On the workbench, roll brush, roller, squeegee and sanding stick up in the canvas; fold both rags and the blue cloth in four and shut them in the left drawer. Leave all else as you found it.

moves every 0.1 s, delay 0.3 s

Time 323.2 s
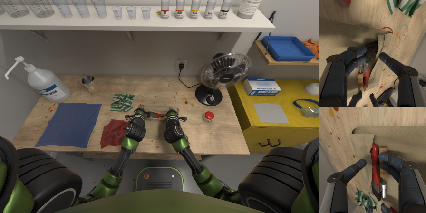C558 R520682344500586551496551414026t500478645i512521646m488521646e568657231 L474678345500586551500449586026t500522645i512479646m488479647e437655225 E500558

R500499483487500500500 L500500483486500500500
R500499482487500500500 L500500482488500500500
R500498481489500500500 L500498482489500500500
R499494482490500500500 L500497482491500501500
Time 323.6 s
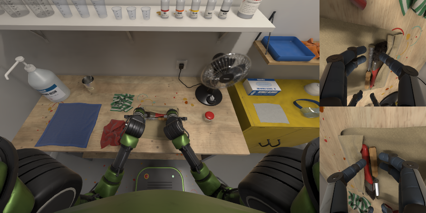C558 R520682339500594535496535406026t500478645i512521646m488521646e566657233 L474679339500594535500465594026t500522645i512479646m488479647e439656228 E500558

R499492483492500500500 L500495483492500500500
R500490485494500500500 L500495484494501500500
R500491487495500500500 L500495487495500500500
R500493490 L500496489496500500500
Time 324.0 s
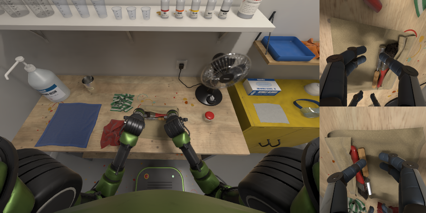C558 R520681332500598522496522402026t500478645i512521646m488521646e565657235 L474679333500598522500478598026t500522645i512479646m488479647e440657230 E500558

R500495492497500500500 L501496492497500500500
R500497495 L500498495
hold
hold
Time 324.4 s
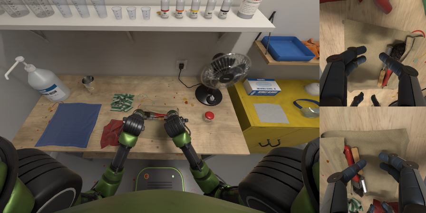C558 R519678328500599515496515401026t500478645i512521646m488521646e564657236 L474677328500599516500484599026t500522645i512479646m488479647e440657230 E500558

hold
R501498503501500500500t500502500i500498500m500498500 L502498503501500500500t500498499i500502499m500503499
R501496507503500500500t500512496i500491497m500490497 L504496507502499500500t500487496i500509498m500511497
R501494512504500500500t500503499i500498499m500498499 L506495513504499500500t500497499i500502500m500503499
R500493516505500500500t500513495i500490497m500489497 L507495517505499500500t500488496i500510498m500510497
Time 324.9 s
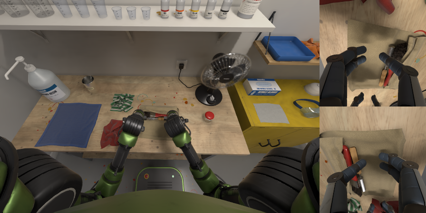C558 R519678326500599514496514401026t500478645i512521646m488521646e564658236 L474677327500599514501486599026t500522645i512479646m488479647e440657230 E500558

R500493519506500500500t500496502i500503502m500503502 L507495520506499500500t500504502i500498501m500497501
R500494521507500500500t500505499i500496499m500496499 L507495521506499500500t500495499i500504499m500504499
R501496521507500500500t500493503i500505502m500505502 L507497522506499499500t500507503i500496502m500494502
R501497520507500500500t500495502 L506497522506499499500
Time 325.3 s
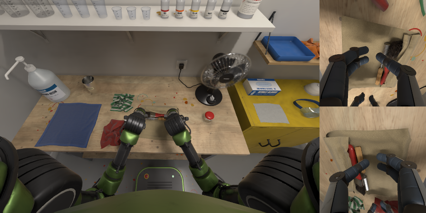C558 R520676330500598517496517402012t500486643i512515645m488515645e563658237 L476676331500598518500482598012t500514643i512484645m488486645e441657233 E500558

R500497520507500500500 L505498522506499500500
R500498521507500500500 L504499522506499500500
R500499522506500500500 L502500522506499500500i500499500
R501501522504500500500 L501500522505499500500
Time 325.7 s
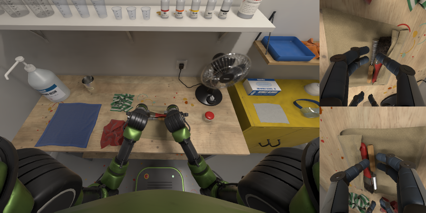C558 R520675338500597525496525403016t500483645i512516646m488516646e561658239 L478674339500597524498476597016t500517645i512484646m488484646e443658237 E500558

R500502521504500500500 L500502522505500500500
R500504521 L500503522504500500500
R500506519503500500500 L500505521504500500500
R500507518503500500500 L500507520504500499500
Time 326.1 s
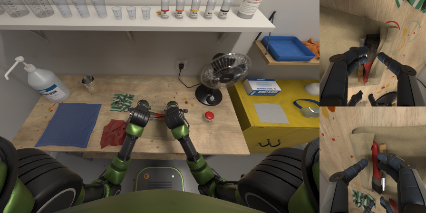C558 R520674346500595532496532405019t500481645i512518646m488518647e559658242 L479674348500595531497469595020t500519645i512482647m488482646e445658241 E500558

R500511515504500500500 L500511518
R500515512 L500515514503500500500
R501516507 L501516508
R500515503 L500516504
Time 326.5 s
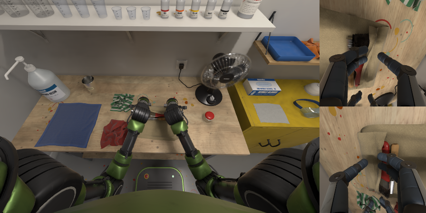C558 R520676354500594535496535406019t500481645i512518646m488518647e557658246 L479676356500594535497465594020t500519645i512482647m488482646e447658245 E500558

R500512501 L500513501
R500510499 L500510500
L500506499
R500502499
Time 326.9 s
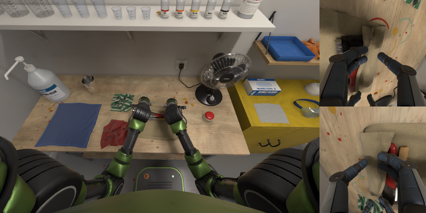C558 R520682357500593537496537407019t500481645i512518646m488518647e557658246 L479682360500593537497463593020t500519645i512482647m488482646e447658245 E500558

hold
hold
hold
hold
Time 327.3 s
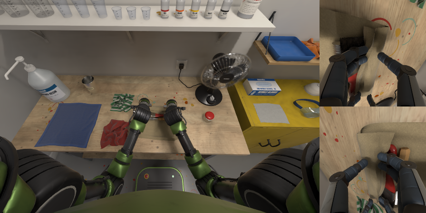C558 R520684357500593537496537407019t500481645i512518646m488518647e557658245 L479685360500593537497463593020t500519645i512482647m488482646e447658245 E500558

R500500502 L500499502
R500500504 L500499504
R501500508 L500499508
R501499511 L500500510
R500499512 L500500512
R500499513 L500499513
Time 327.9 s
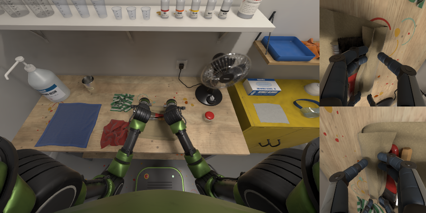C558 R520685359500593537496537407019t500481645i512518646m488518647e557658246 L479685361500593537497463593020t500519645i512482647m488482646e447658246 E500558

R500500512 L500500512
R500500513 L500500512
R500500512 L501501512
R500501512 L500501512
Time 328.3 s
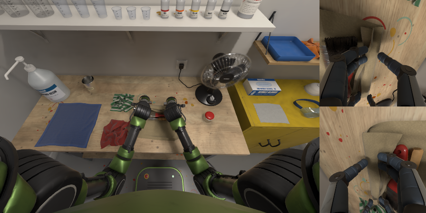C558 R520685363500593537496537407019t500481645i512518646m488518647e555658249 L479685366500593537497463593020t500519645i512482647m488482646e449658249 E500558

R500502512 L500502511
R500504511 L500503511
R500506510 L500505510
R500507509 L500507509
